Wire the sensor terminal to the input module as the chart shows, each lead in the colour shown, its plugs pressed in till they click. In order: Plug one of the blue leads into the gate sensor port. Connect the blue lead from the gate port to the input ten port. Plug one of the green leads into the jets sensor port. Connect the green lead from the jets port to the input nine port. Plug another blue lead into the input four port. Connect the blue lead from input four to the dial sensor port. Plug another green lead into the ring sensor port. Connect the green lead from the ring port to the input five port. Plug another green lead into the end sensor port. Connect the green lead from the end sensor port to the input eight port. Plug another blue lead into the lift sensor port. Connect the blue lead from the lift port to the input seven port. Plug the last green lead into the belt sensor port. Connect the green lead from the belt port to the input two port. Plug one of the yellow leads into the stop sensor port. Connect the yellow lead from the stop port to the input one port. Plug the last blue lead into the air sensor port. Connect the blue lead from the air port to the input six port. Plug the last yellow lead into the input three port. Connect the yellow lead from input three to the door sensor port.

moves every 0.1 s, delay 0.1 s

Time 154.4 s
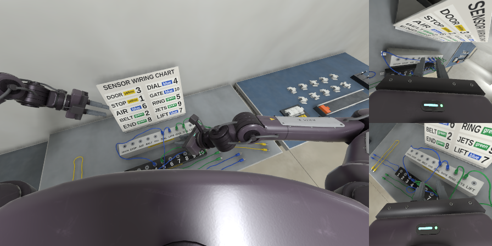C560 R495625303434571524551519584029e616563280 L411616333566572521554435554028e368548243 E500560

R543479533484516505500
R545482532484517506500
R547485529483519506500
R549488526482519506500
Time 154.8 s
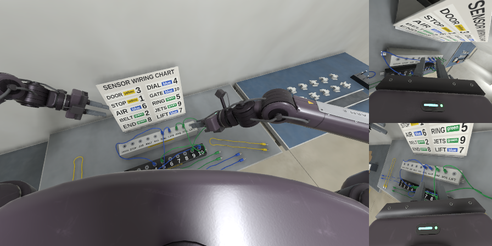C560 R513616318434571523567542561029e625555266 L411616333566572521554435554028e368548243 E500560

R550491524482519506500
R550493521483519505500
R551495518483519505500
R552498515482519506500
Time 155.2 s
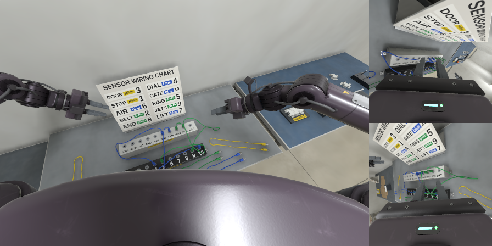C560 R535612329434572523575561525029e629551255 L411616333566572521554435554028e368548243 E500560

R553500511482519506500
R554501508483518505500
R556503505483518505500
R557505501483519505500
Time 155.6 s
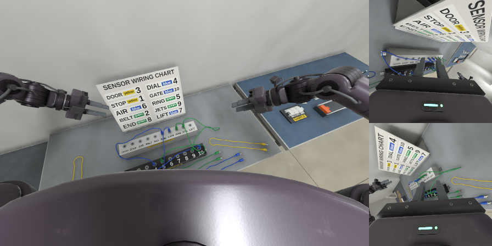C560 R559611334435572523571569485029e630549247 L411616333566572521554435554028e368548243 E500560

R556507497484518505500
R551508493487514504500
R542508491490510503500
R524505494494506502500
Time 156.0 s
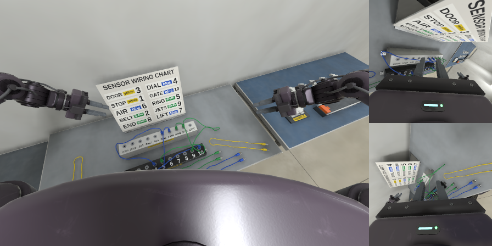C560 R585615333435572522556566449029e630548242 L411616333566572521554435554028e368548243 E500560

R507501497498502500500
R500499499
hold
B499500500
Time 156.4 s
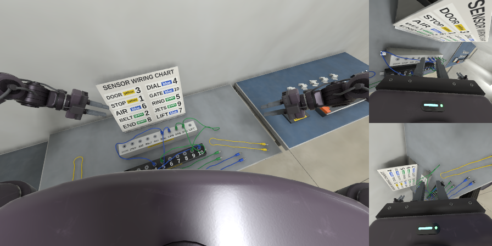C560 R589615332435573522553564445029e630548242 L411616333566572521554435554028e368548243 E500560

B492497500
B478492500
B464487500
B455483499
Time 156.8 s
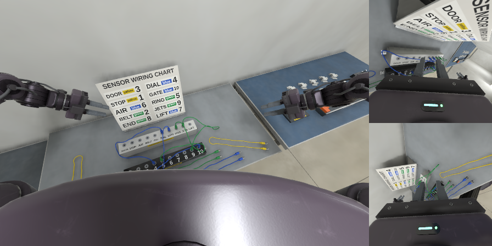C561 R589616331435573521554564445029e632548238 L411617332566572521554435554028e369548240 E500560

B450482499
R501500498 B452483500
B459485500
B471489500
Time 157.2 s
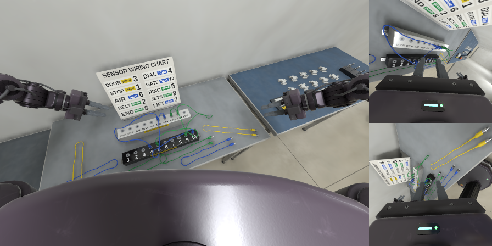C560 R589615333435572522553565446029e630548242 L410615334566572522554435554028e368548244 E500560

B486495500
hold
hold
hold
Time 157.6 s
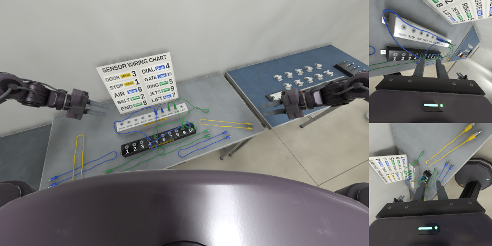C560 R589616333435572522553565445029e630548244 L410616334566572522554435554028e367548245 E500560

hold
hold
hold
hold
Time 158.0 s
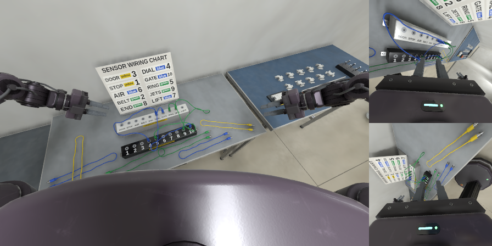C560 R589615332435573522554564445029e630548241 L411616333566572522554435554028e368548243 E500560

hold
hold
L510492493
L524485485
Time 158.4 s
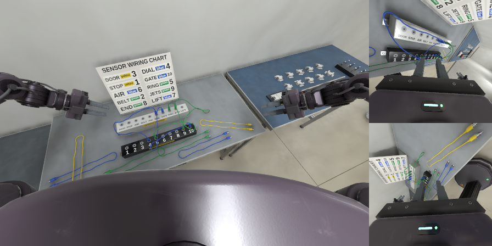C560 R589616332435573522553564445029e631548241 L411616333566572521554435554028e368547241 E500560

L539489483500499500500
L551498486498498500500
L556505492494494499500
L557508497492490498500
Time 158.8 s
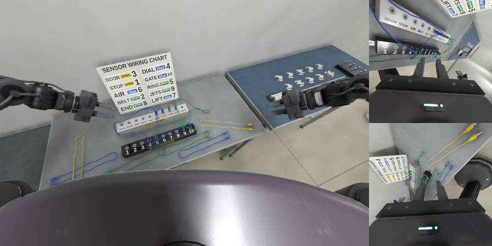C560 R589615332435573522553564445029e630548242 L427613328565573521553436556028e368546239 E500560

L556509498490488498500
L555510498488486498500
L555511499487485498500
L556512500487484498500
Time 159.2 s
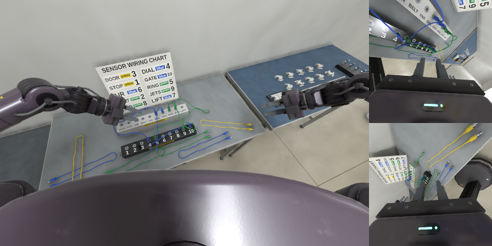C560 R589616332435573522553564445029e630548242 L452617327563574521540445574028e368551248 E500560

L555513501488484498500e516521547
L555514503488484498500
L554515504488484498500
L553517504488484498500
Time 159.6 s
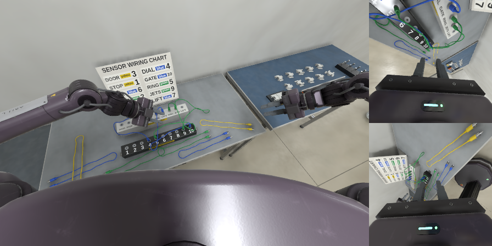C560 R589615332435573522553564445029e630548242 L477623328560577522518460590028e375561269 E500560

L552518504488484498500
L552519504489484498500
L552521505490485498500e545522535
L550523505490485498500
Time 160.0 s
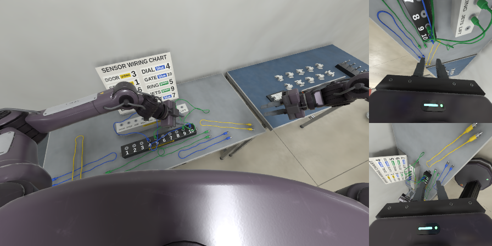C560 R589615332435573522553564445029e630548241 L504633330557579521491480598028e397575291 E500560

L548526506490485498500
L546530506491486498500
L541535505493488499500
L534539505494491499500
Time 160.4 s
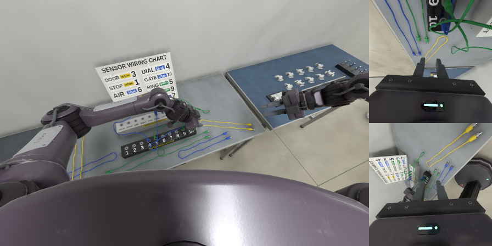C560 R589616332435573522553564445029e630548241 L526645333554581521470495595028e417585298 E500560

L523539504496494499500e530515501
L511535502499496499500
L502520501
L498506499500500500500
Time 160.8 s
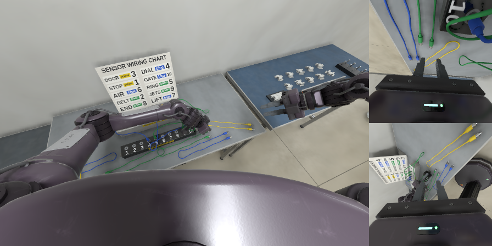C560 R588616332435573522553564445029e629548241 L535661334553582522462500592028e426591297 E500560

hold
hold
hold
hold
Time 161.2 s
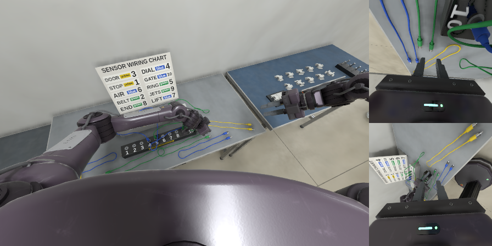C560 R589615332435573522553564445029e630548241 L535662335553582521462500593028e426591297 E500560

L498499500
L497499500
hold
hold
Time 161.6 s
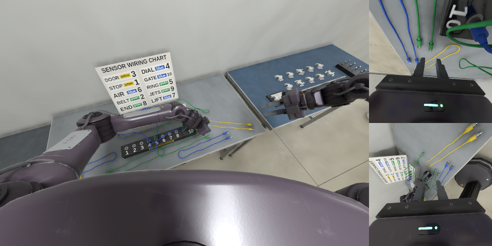C560 R589616332435573522553564445029e630548241 L535662335553582521462500593028e426591297 E500560

hold
L500511498500501500496
L500522498
L500524498
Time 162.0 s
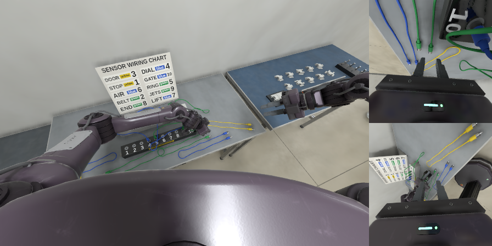C560 R589615332435573522553564445029e630548241 L535667335553582521463500593028e427592297 E500560

L499520498
L499513498
L499508498
L499505499
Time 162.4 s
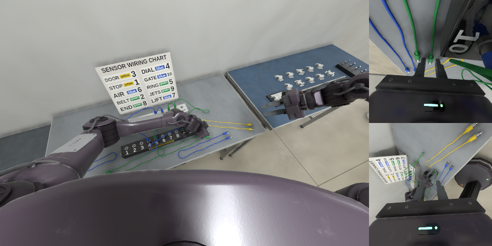C560 R589616332435573522553564445029e630548241 L535673334553582521463500593024e429594295 E500560

hold
L499500499
L499500499500501500476
hold
hold
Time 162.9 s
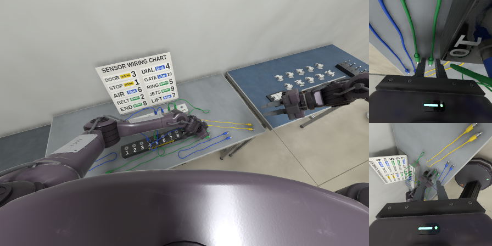C560 R589615332435573522553564445029e630548241 L535674335553582521464500593024e429595295 E500560

hold
hold
hold
hold
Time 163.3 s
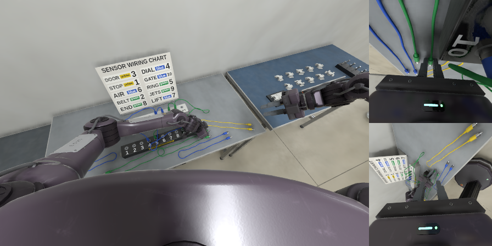C560 R589616332435573522553564445029e630548241 L535674335553582521464500593013e429595295 E500560

hold
L499484498
L497467499e491488507
L493453502502501500500e487482510
L489447502504503501500e484479510
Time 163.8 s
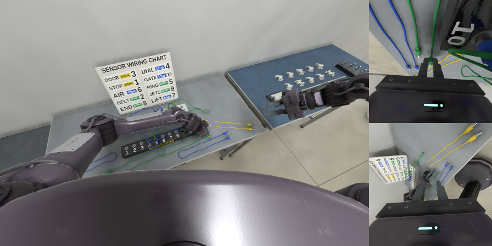C560 R589616332435573522553564445029e630548241 L534667334553582521464500593013e427593296 E500560

L484445502507507502500e483476510
L479446504510510503500e479474508
L474450505514513504500e476473505
L470456505517517506500e474472502
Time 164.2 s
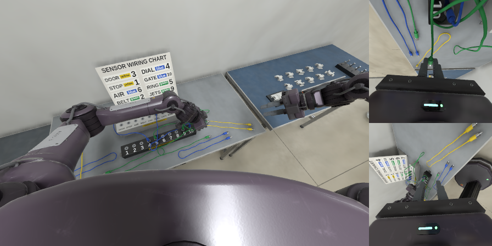C560 R589616332435573522553564445029e630548241 L527641336553581525475486596013e414579300 E500560

L469463505518518507500e474474499
L469469506518518508500e475476496
L470475505518517508500e476479493
L471479505518517508500
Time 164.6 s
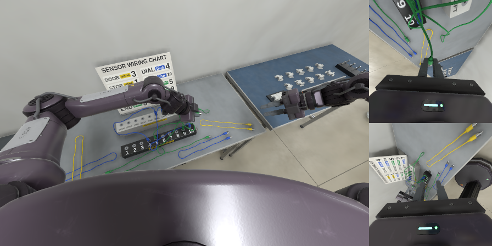C560 R589615332435573522553564445029e630548241 L513626339552579533504459591013e402569298 E500560

L470483505518517509500
L470486505518517510500
L471488505518517510500
L471490505518516510500
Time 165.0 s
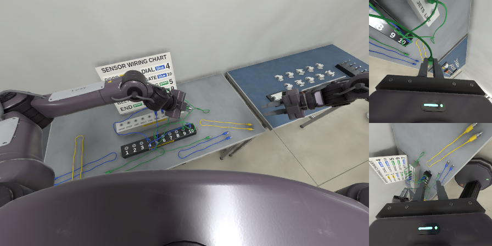C560 R589615332435573522553564445029e630548241 L501619341551576541534439571013e391562291 E500560

L471493505518516511500
L471495504518516512500
L471496505517516512500
L471497505517515513500
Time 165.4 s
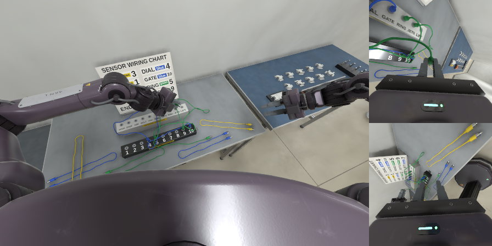C560 R589615332435573522553564445029e630548241 L490616344549573548557431546013e384559284 E500560

L471499505517515513500
L471501505517515513500
L471504504517515514500
L471506504517515515500
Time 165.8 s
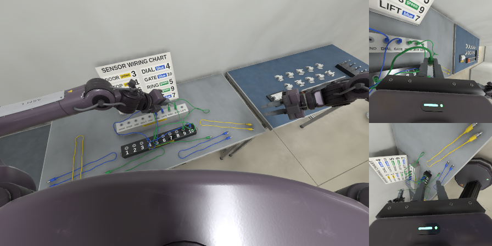C560 R589615332435573522553564445029e630548241 L477616347547569555577437512013e377557274 E500560

L471508504517514515500
L470511505517514515500
L470514505517514516500
L470518505517513517500
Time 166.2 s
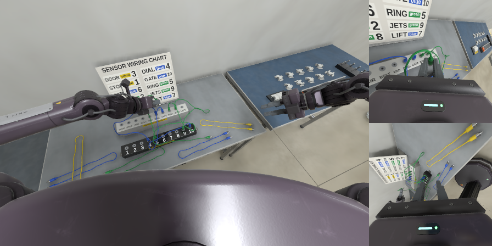C560 R589615332435573522553564445029e630548241 L465620349545564562588458480013e372556264 E500560

L470525505516513517500e496500489
L470532505515512516500e499502496
L475538504512509513500
L482540502508506509500
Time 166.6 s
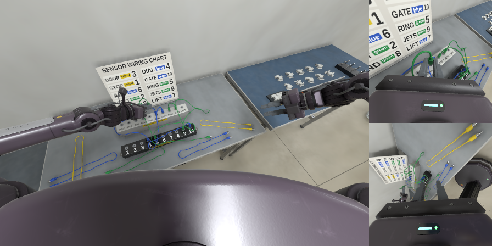C560 R589615332435573522553564445029e630548242 L450634353542559570588492454013e371558259 E500560

L489536500504503505500
L495528499
L498515499
hold
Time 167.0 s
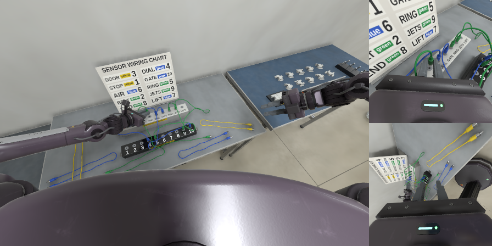C560 R589615332435573522553564445029e630548241 L447647353541557571587500450013e373562262 E500560

L500499498
hold
hold
hold
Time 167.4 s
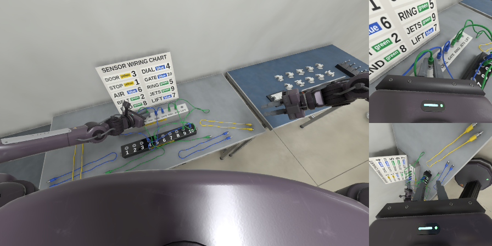C560 R589615332435573522553564445029e630548242 L446648353541558571587500450013e373562262 E500560

L500504500500501501500
L500508500499501501500
L500508499
L499506499
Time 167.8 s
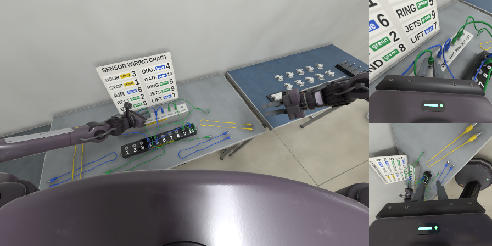C560 R589615332435573522553564445029e630548241 L446651353541559570586500450013e373563263 E500560

L499506498
L499507498
L499509497
L498510497
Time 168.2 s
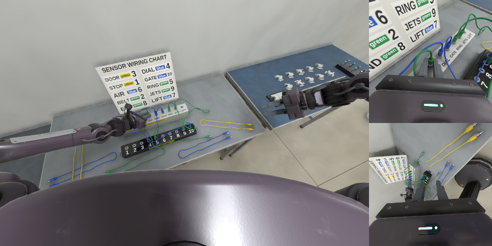C560 R589615332435573522553564445029e630548242 L446653354541558571586500450013e374564264 E500560

L498512496
L497513496
L497513495
hold
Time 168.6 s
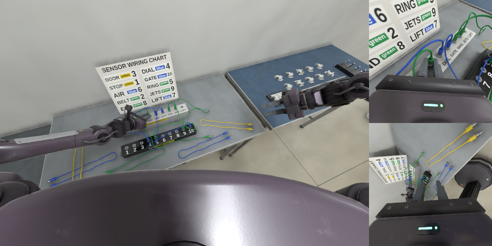C560 R589615333435573522553564445029e630548242 L446654354542556571586500450013e374566265 E500560

L498506496
L499501498
L499500498
hold
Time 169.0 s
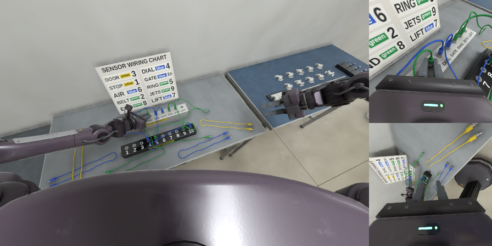C560 R589615332435573522553564445029e630548242 L446654353541558570586500450013e374565264 E500560

hold
hold
L499500498499500500516
hold
hold
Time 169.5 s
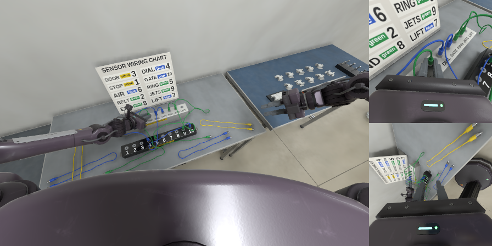C560 R589615332435573522553564445029e630548241 L446654353541558570586500450013e374565264 E500560

hold
hold
hold
L498497498
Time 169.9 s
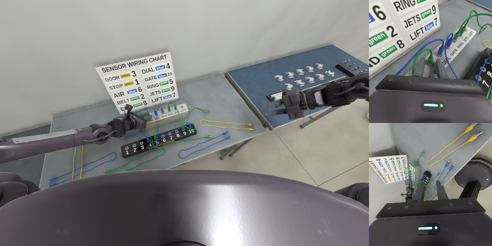C560 R589615332435573522553564445029e630548241 L446654353541559570586500450029e374565264 E500560

L494487489
L490475481
L492462485
L498452493499499498500
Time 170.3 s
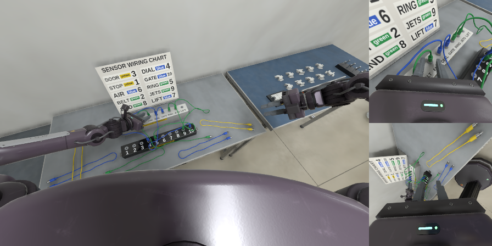C560 R589615332435573522553564445029e630548241 L444649348541559570586500450029e371561258 E500560

L507448502494495493500
L514449507490492487500
L519455510488490484500
L523467508485488482500
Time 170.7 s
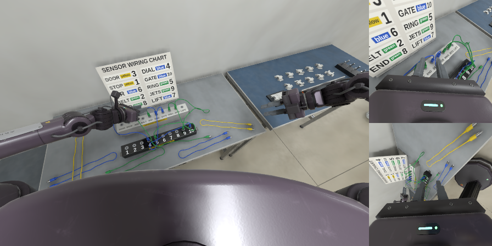C560 R589615332435573522553564445029e630548242 L448625349543560567589482458029e369553252 E500560

L525474508484488482500
L526480506484488482500e506498525
L526485504484487482500
L526488503484487483500
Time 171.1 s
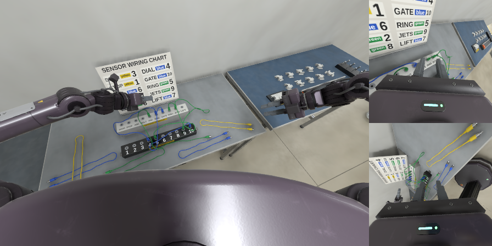C560 R589615332435573522553564445029e630548242 L458615352548563561587454480029e371553259 E500560

L527492501483487484500
L528494500483487484500
L529496498482486484500
L529498497482486485500
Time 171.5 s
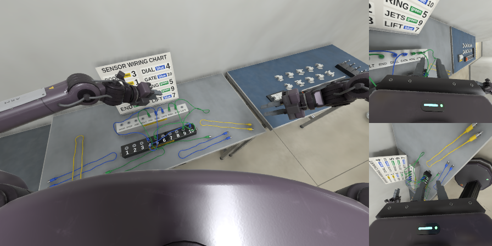C560 R589615332435573522553564445029e630548241 L472611353553566554571431515029e376554272 E500560

L529500495482486486500
L530502494482486486500
L530504493482486486500
L531506491481486486500
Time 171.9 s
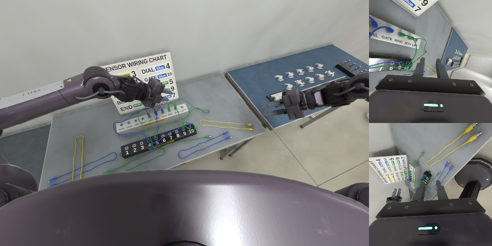C560 R589615332435573522553564445029e630548241 L483612352556568547551427545029e380557279 E500560

L531508490481486487500e518507521
L532510488481486488500e521509521
L533513487481486489500
L534516485480486489500
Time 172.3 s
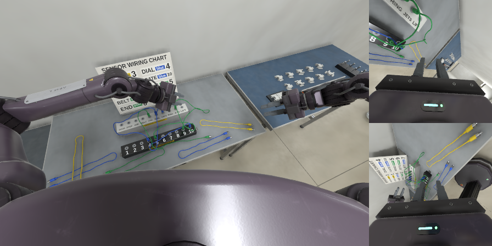C560 R589616332435573522553564445029e630548241 L500616347561569539521439577029e390563290 E500560

L534518483480486489500
L535521482480485490500
L536527480480485490500
L537532478480486491500
